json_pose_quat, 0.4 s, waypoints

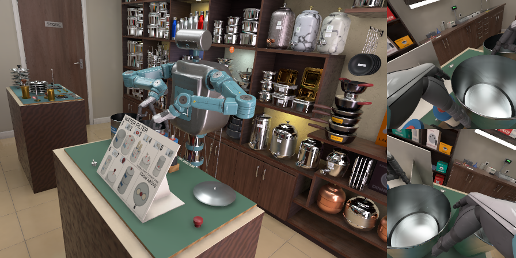R 387 30 178, 6 36 -93, 98 -17 0, 72, tips 15 -12 123, 15 105 124, 6 44 74. L 418 210 178, -7 -35 -93, -98 18 0, 71, tips 15 12 123, 15 -104 124, 6 -44 74. Base. Camera 1022 1258 632, -59 -74 -34, -80 60 7
{"right": {"position": [0.387, 0.030, 0.178], "rotation": [0.120, -0.753, -0.631, -0.143], "gripper": 0.072, "thumb": [0.015, -0.012, 0.123], "index": [0.015, 0.105, 0.124], "middle": [0.006, 0.044, 0.074]}, "left": {"position": [0.418, 0.210, 0.178], "rotation": [0.141, 0.629, -0.755, 0.115], "gripper": 0.071, "thumb": [0.015, 0.012, 0.123], "index": [0.015, -0.104, 0.124], "middle": [0.006, -0.044, 0.074]}, "base": [0.000, 0.000, 0.000]}

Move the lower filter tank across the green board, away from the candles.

{"right": {"position": [0.390, 0.044, 0.166], "rotation": [0.120, -0.753, -0.631, -0.144], "index": [0.015, 0.106, 0.124], "middle": [0.006, 0.044, 0.075]}, "left": {"position": [0.416, 0.195, 0.165], "rotation": [0.141, 0.630, -0.755, 0.116], "index": [0.015, -0.106, 0.124]}}
